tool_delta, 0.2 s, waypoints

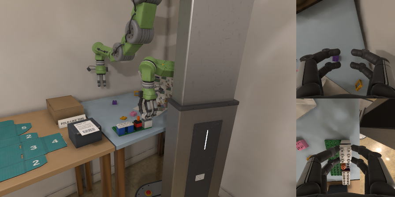R 9 389 844, 0 100 0, 54 0 -84, 25, tips 18 -20 146, 18 20 146, -18 20 146, -18 -21 146. L -317 345 1197, 1 100 -1, -28 1 96, 23, tips 19 19 130, 18 -20 130, -18 -19 131, -18 19 131. Base. Camera 467, 1 34 94, 100 -3 0

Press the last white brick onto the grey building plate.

R500500503500500500485t500528486i501460478m501462479r501539478 L500500500500500500499t500500500i500500500m500500500r500500499 B500500500
